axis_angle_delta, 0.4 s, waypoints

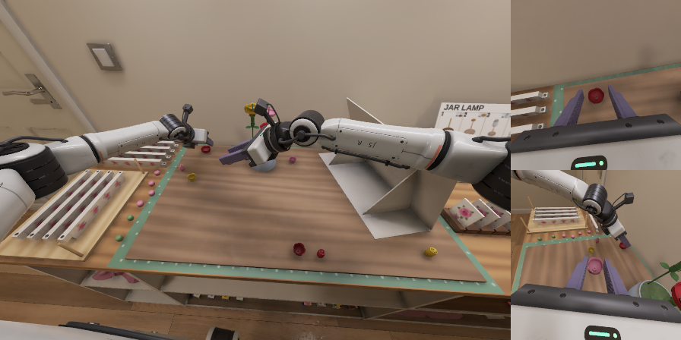R 542 154 189, 24 78 -58, 95 -30 0, 37. L 753 340 73, 71 4 -71, 5 -100 0, 60. Base. Camera 151 12 520, 71 11 -69, 15 -99 0

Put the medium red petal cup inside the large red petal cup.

right position: 9.9 -7.5 8.2; rotation: 0.00 0.01 -1.00 17.9; gripper: 3.1
left position: 0.0 0.0 0.0
base: 0.0 0.0 0.0
